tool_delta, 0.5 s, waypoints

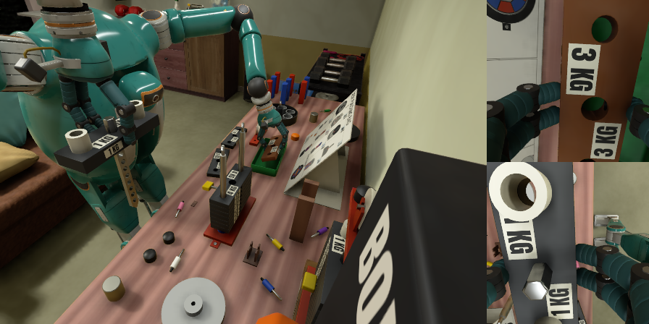R -228 228 387, 0 100 -2, -93 0 38, 50, tips 0 -55 145, 12 12 145, -12 12 145. L 159 544 854, 40 90 -16, -85 43 29, 49, tips 0 55 145, 12 -11 145, -12 -11 145. Base. Camera 623, 3 60 80, 100 -4 0

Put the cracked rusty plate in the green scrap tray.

R500501495501500500485t500533497i500478488m500478488 L499515529500500500485t500466497i500523488m500523488 B500500500
